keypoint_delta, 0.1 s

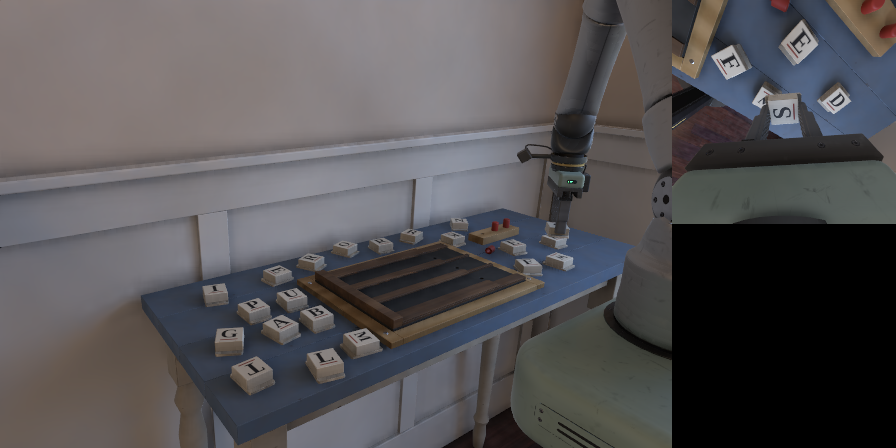R 482 330 1021, 0 100 0, 21 0 98, 39. Base. Camera 1212, 0 31 95, 100 -1 0

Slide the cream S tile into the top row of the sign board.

R455497496483500517517500483 B500500500
